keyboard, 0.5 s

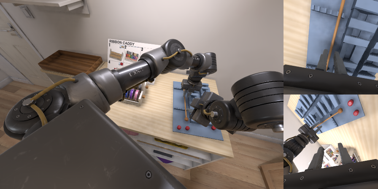R 224 388 263, 3 76 65, -50 58 -65, 40. L 308 567 470, 0 100 0, 98 0 -19, 18. Base. Head 40 50. Camera 627, 0 77 64, 100 0 0

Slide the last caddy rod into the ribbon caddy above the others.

L> d1 f32
